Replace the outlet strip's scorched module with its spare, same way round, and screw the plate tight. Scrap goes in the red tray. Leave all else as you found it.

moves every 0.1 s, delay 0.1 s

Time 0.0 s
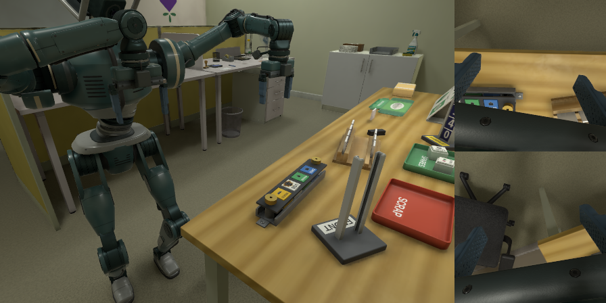C526 R445555410500600501580500560110e385517368 L541559467500600500579500561110e509500535

hold
R498499498500498499500e495496499
R495498496500494497500e487491497
R489495491499487495500e477492493
R483491485498480492500
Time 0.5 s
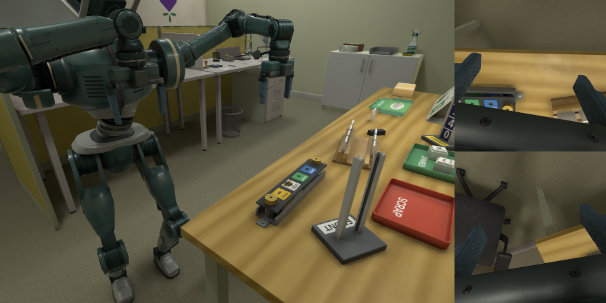C526 R442554408504600500574497567110e380515366 L541559467500600500579500561110e509500535

R477489480496473489500
R473488477494469487500
R471486476492467486500
R471485476490466487500
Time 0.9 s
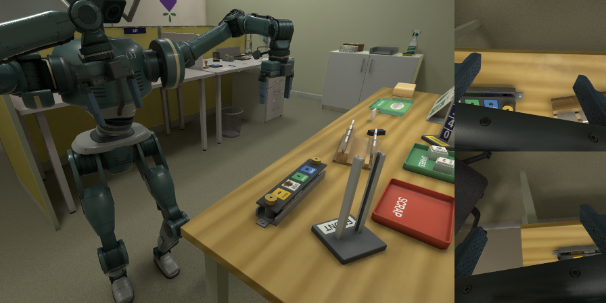C526 R431549399524597498536493593110e359519361 L541559467500600499579500561110e509500535

R473487478489469488500
R476488480489473490500
R482491484490480492500
R488494490493487495500
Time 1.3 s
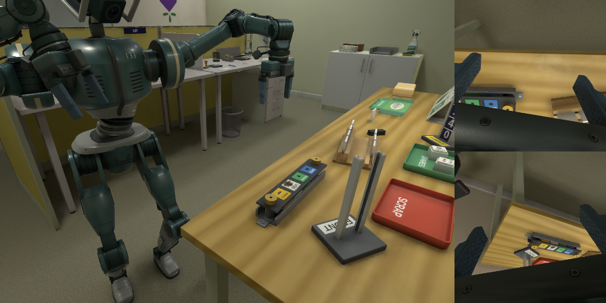C526 R420544390541591496497506600110e338525362 L541559467500600499579500561110e509500535

R494497495496493498500
R498499498
hold
hold
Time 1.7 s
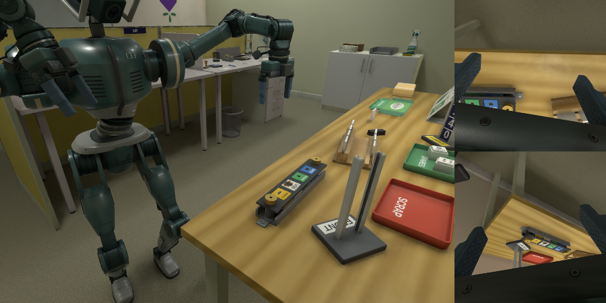C526 R419543389543590495491510599110e335526363 L541559467500600500579500561110e509500535

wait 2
L500500501500499500500
L500500503499498501500
L500501505499496501500
L501501506498495501500
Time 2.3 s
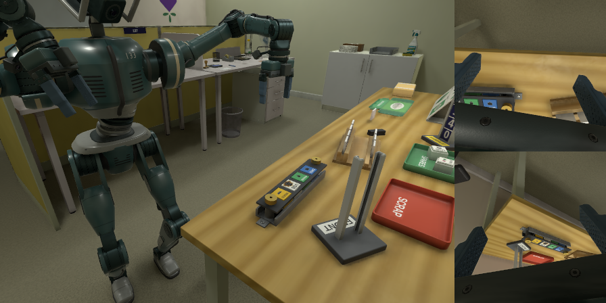C526 R419543389543590495491510599110e335526363 L541559468500600499577501563110e509501536

L500501507498494502500
L500501508497492503500e497505510
L499502509497491503500
L498503509496490503500
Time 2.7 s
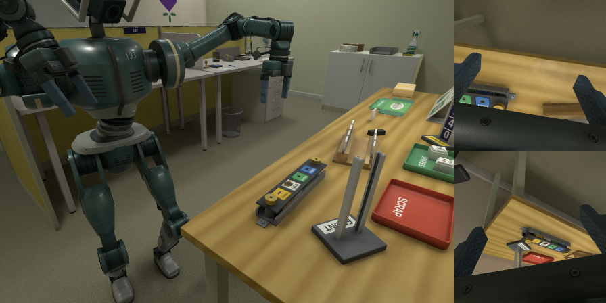C526 R419543389543590495491510599110e335526362 L541559471496600494570507571110e508504541

L497505508496489504500
L496506507496489505500e498513513
L495507506495489506500e498515513
L493508504495488507500e499519512
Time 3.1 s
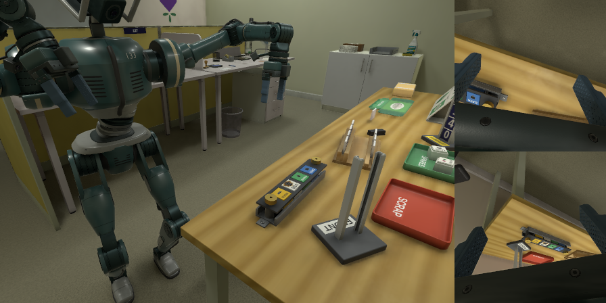C526 R419543389543590495491510599110e335526363 L540562474491599486556517581110e508511547

L491509501495488508500e500521510
L489509497495489509500e501525509
L487509493495490509500e503526505
L485510490495491510500e503526503
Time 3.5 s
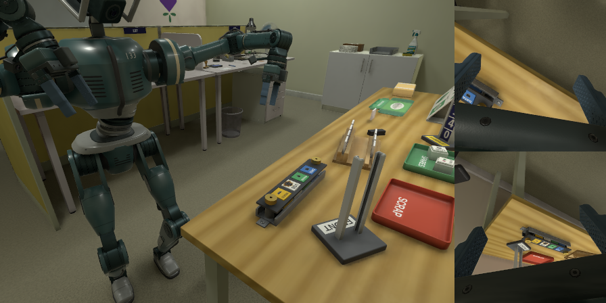C526 R419543389543590495491510599110e335526363 L535566473481595476539530587110e508522551

L483509486496492511500e505528499
L481507481496493511500e508528495
L479506477496494511500e508528491
Re500500501 L476503474497496511500e509527487
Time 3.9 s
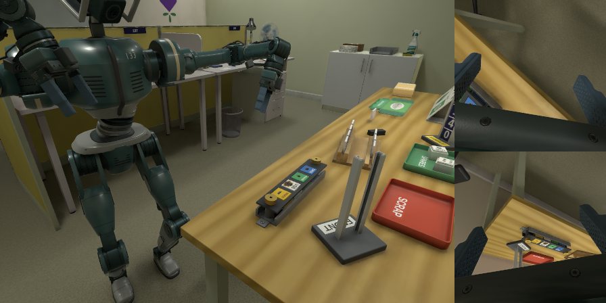C526 R419543389543590495491510599110e335526363 L527569465469589468524540588110e511534549

L473500471498498510500e511523482
L471496468499499509500e512520477
R500500500 L469495468500500508500e512517474
L468492468501502507500e513512469
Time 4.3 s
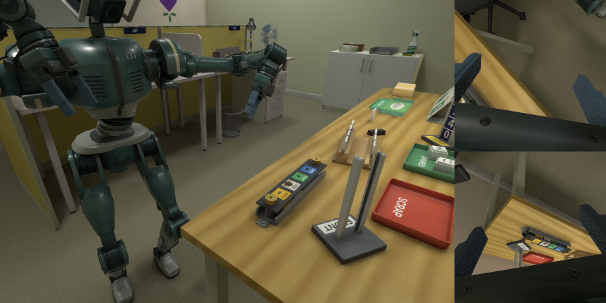C526 R419543389543590495491510599110e335526363 L514568452457584466516544588110e515543540

L466489469502503506500e513507466
L465486471504504504500e512503466
L465485474505504501500e511497464
L465485476505504498500e510490464
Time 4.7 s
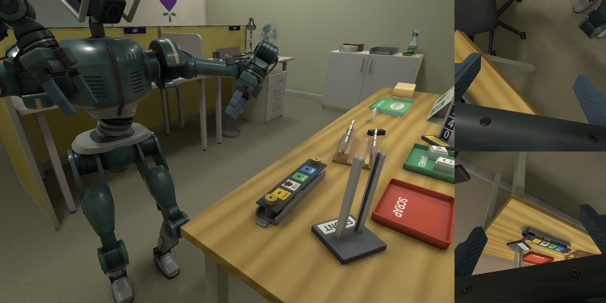C526 R419543389543590495491510599110e335526363 L499563439451583474519539590110e521544524

L466486480506504496500e508486464
L468486484507503494500e506482466
L471487488507503492500e504476467
L474489491507503490500e501474469
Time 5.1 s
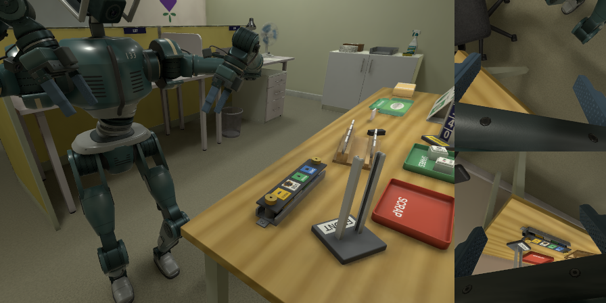C526 R419543389543590495491510599110e335526362 L485557432459590485527528592110e523536508

Re500502500 L477490494507501488500e500471471
L481491496507500486500e496467473
L486492498506499485500e494466478
L490492500505498484500e492466481
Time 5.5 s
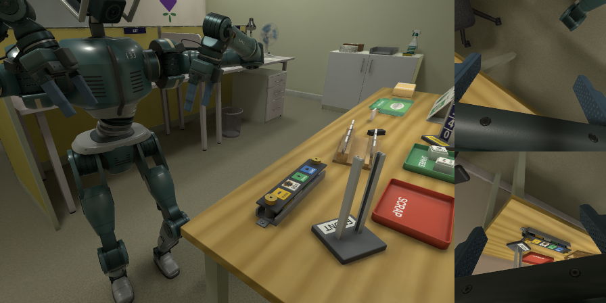C526 R419543389543590495491510599110e335526362 L476553430478598495531512594110e522522497

L492494502505497483500e490466483
L495494503504497483500e488466486
L498493503503496484500e487467489
L501493504503495484500e486469491
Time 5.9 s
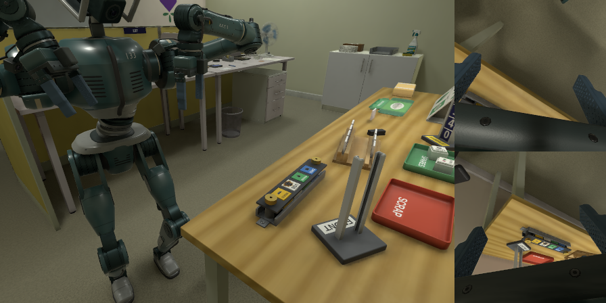C526 R419543389543590495491510599110e335526362 L474550431504600500527499596110e517508490

L503493504502495485500e485471493
L504493503501495486500e485473495
L504493504501494486500e485475496
L505493504501495487500e486478497
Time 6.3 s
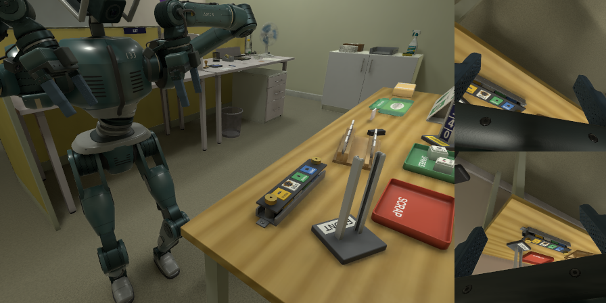C526 R419543389543590495491510599110e335526362 L476547433526596504517491598110e510496488

L505493504500495489500e487481499
L505494503500496491500e488483500
L505495503500496492500e490486500
L504495503499497493500e491489500
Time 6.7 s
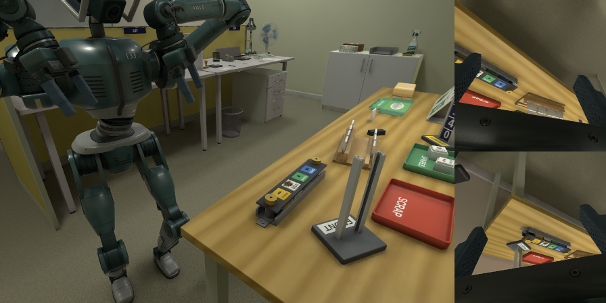C526 R419543389543590495491510599110e335526362 L478544434540591506509489599110e505488488

L503496502499498495500e493492501
L502498501500498497500
L501499501500499498500
hold
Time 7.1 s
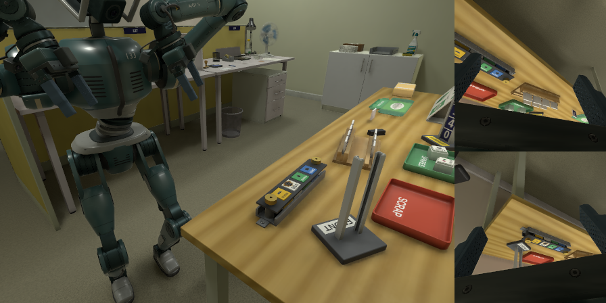C526 R419543389543590495491510599110e335526362 L479543435545589507506490599110e503486488

hold
hold
hold
B502503500
B506507499
